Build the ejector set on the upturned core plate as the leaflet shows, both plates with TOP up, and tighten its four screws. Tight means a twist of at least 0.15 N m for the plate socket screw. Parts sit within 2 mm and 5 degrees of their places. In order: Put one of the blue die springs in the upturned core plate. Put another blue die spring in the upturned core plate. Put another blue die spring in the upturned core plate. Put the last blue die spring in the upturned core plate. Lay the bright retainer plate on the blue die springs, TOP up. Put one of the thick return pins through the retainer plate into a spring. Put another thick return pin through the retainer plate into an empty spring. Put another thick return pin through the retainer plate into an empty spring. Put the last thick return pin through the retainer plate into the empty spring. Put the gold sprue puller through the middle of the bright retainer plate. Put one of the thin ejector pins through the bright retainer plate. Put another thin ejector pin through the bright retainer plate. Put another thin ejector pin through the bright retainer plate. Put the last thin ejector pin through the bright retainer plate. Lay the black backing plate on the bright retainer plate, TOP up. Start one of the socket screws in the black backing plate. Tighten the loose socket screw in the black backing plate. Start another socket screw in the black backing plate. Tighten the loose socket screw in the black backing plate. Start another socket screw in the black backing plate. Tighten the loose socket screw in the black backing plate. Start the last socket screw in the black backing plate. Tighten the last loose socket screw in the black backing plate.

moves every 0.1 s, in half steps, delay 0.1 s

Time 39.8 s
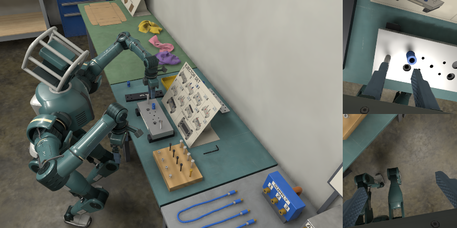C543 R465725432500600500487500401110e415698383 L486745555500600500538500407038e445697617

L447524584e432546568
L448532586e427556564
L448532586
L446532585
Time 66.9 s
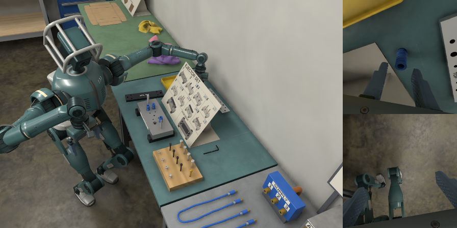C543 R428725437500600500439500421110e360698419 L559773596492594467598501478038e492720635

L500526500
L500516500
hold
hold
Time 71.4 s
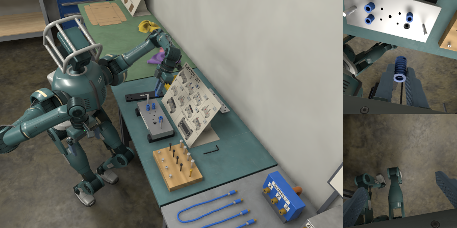C543 R427725437500600500439500421110e360698419 L497717518468594488538501407018e497680597

L491588487
L497588495e513524506
L500588500
L501588502
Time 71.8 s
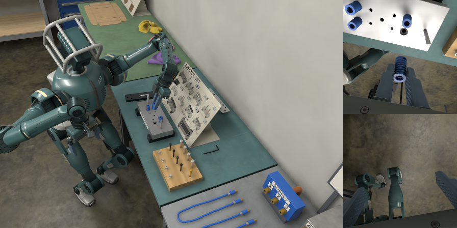C543 R428725437500600500439500421110e360698419 L495736515467594487538501407018e501686596

L501588502
L500578500
L500562500e509518496
L500536500e502504496
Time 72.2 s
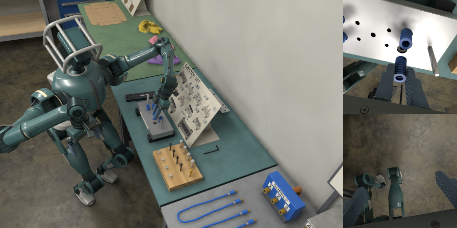C543 R428725437500600500439500421110e360698419 L495754515467594487538500407018e504693597

Le501500497
hold
hold
L500510500
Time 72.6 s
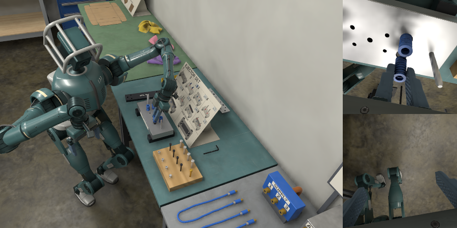C543 R428725437500600500439500421110e360698419 L495757515467594487538500407018e505693596

L500518500
L501518502
L501512502
L500508500
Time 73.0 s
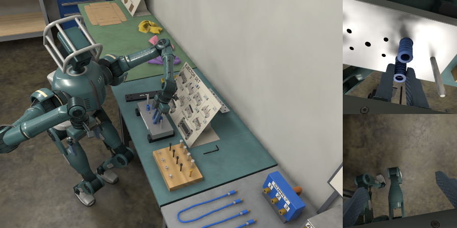C543 R428725437500600500439500421110e360698419 L495760516467594487538500407018e505695596

hold
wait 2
L500502500
L500504500
L500504500
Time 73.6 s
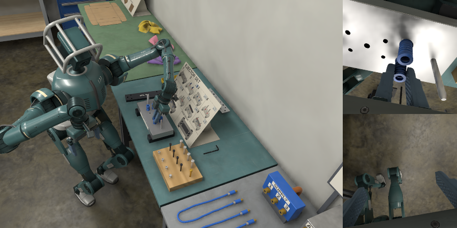C543 R427725437500600500439500421110e360698419 L495761515467594487538500407018e506695596

hold
hold
L500500500501500502511
hold
L500500500500500500500
